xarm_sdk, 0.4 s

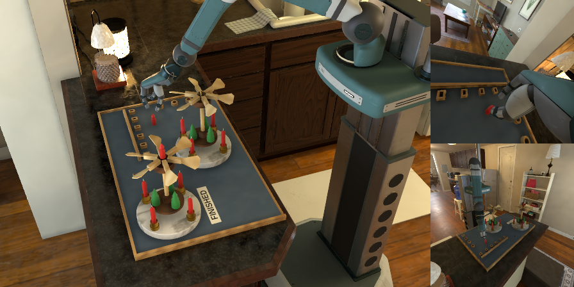R 592 -364 1004, 12 11 -99, 65 -76 -1, 13, tips 15 27 125, 15 67 126, 6 43 74. Base. Camera 955 994 2008, -31 -70 -65, -91 41 -1
arm.set_servo_cartesian([591.7, -364.4, 1003.7, -179.7, -9.7, 40.7])
arm.set_gripper_position(117)
arm.move_thumb(15.3, 26.8, 124.7)
arm.move_index(15.4, 66.6, 125.6)
arm.move_middle(6.3, 43.4, 74.3)
base.move(0.0, 0.0, 0.0)

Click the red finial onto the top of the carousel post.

arm.set_servo_cartesian([591.6, -364.3, 989.8, -179.8, -9.7, 40.7])
arm.set_gripper_position(122)
arm.move_thumb(15.5, 26.4, 124.8)
arm.move_index(15.7, 66.8, 125.8)
arm.move_middle(6.3, 43.4, 74.4)
